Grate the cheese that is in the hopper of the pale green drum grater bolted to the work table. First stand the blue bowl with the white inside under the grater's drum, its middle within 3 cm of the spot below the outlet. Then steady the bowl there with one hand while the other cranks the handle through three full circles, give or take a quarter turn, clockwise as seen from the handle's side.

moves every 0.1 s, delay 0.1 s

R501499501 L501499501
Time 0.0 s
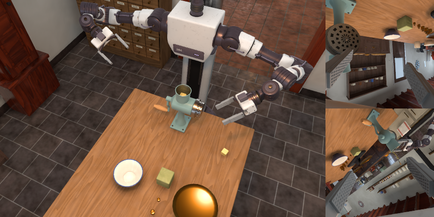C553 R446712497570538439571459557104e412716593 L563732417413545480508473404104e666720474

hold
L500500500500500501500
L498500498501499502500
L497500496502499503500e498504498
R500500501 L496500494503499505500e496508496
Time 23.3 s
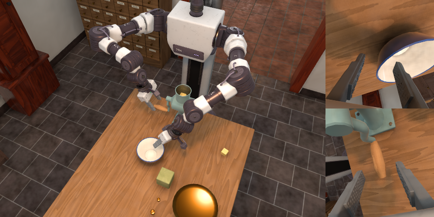C553 R492767460538592499458517411061e424692506 L493781409453588509427467440055e579688428

hold
hold
L501500501500500500460
L501500501500500500460
L501499501500500500460
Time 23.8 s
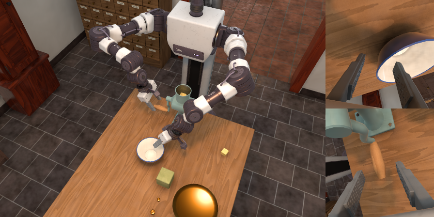C553 R492767460538592499458517411061e425692505 L493781409453588509427467440053e579688428

L500499501500500501460
L500499501500500501464
hold
hold
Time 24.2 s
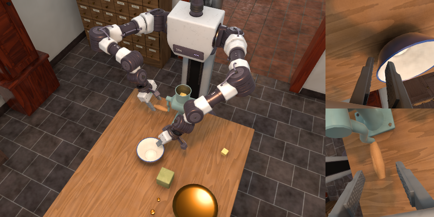C553 R492767460538592499458517411061e425692505 L493781409452587509427466440019e579688428

hold
hold
hold
hold
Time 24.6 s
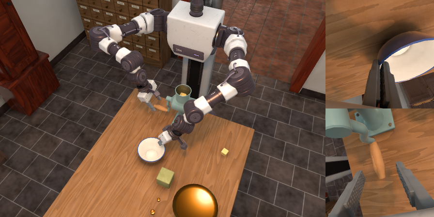C553 R492767460538592499458517411061e425692505 L493781409452587509427467440003e579688428

L500493501
L500484501
L500475501
L501471501
L501477501
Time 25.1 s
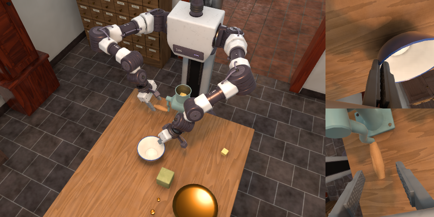C553 R492767460538592499458517411061e425692505 L493776409453588509427467440003e580685429

L501488501
hold
L500499501
hold
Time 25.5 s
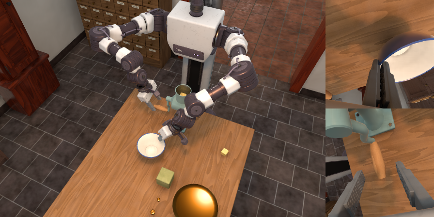C553 R492767460538592499458517411061e425692505 L494771409452587509427467440003e581682429

hold
hold
L500498501
L499498501
hold
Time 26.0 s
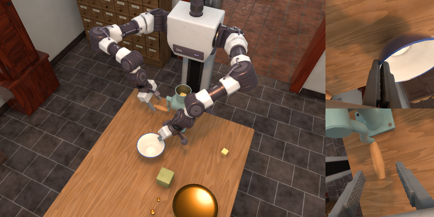C553 R492767460538592499458517411061e425692505 L493771409452587509427467440003e581682429

hold
hold
L514495500
L528493499
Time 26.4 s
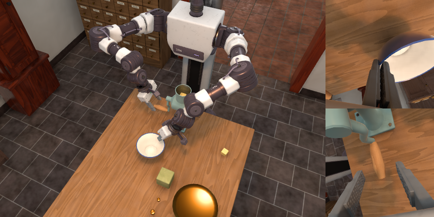C553 R492767460538592499458517411061e425692505 L493771409452587509427467440003e580682430

L543489497
L552488497
L556487496500501500500
L556488497
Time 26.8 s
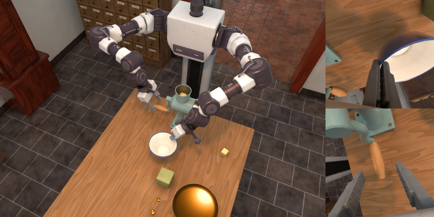C553 R492767460538592499458517411061e425692505 L511767408452587509427466440003e594679430

L556489499500501500500e546500509
L556491502
L557496507500501500500
L555500512e544508515
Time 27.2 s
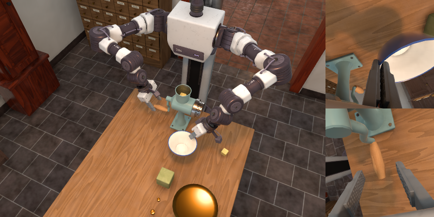C553 R492767460538592499458517411061e425692505 L533764407452587509427466441003e614678434

L553506518500501500500e546515517
L550509523500501500500e544518519
L548513527500501500500e545523522
L545515530e541525524
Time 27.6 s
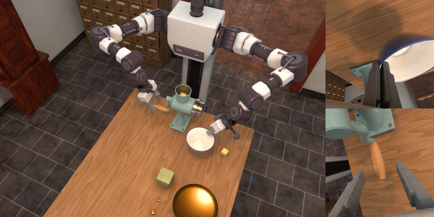C553 R492767460538592499458517411061e425692505 L554767414453587510426467442003e634682442

L537517537500501500500e538526525
R500501502500500500495 L525515542e529523523
R503510503 L506513545500501500500
R508521504500499500488 L489509543500501500500
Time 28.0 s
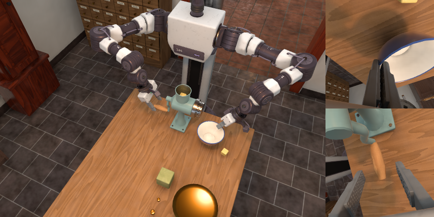C553 R493767460538592499458517411058e425692505 L568774429453588511425467442003e650692452

R511529503501499500500 L482509535
R512531502500500500493 L485510526
R511528501500500501500e508515489 L490512518
R510521502 L494511512
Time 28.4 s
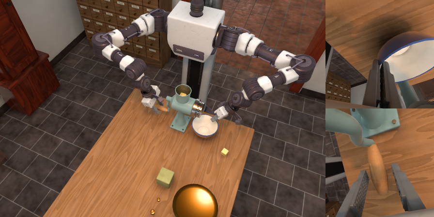C553 R497779461538592500458518411044e427699502 L562778442453588511425467443003e651695452

R506511501 L497506507
hold
L499499502
R499499502500500499460
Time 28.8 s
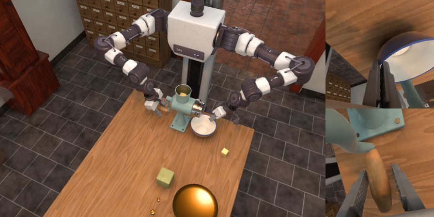C553 R499783461537593501459517411044e429702500 L561781444453588511425467443003e650696451

R499499501500500500460
R500499501500500500460
R500499501499500500462
hold
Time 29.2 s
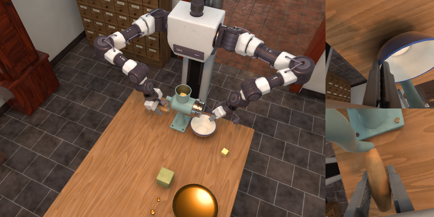C553 R499783461537593501459517411027e429702500 L561781444453588511425467443003e650696451

hold
R499499502500500500500
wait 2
R505498513
R511496525
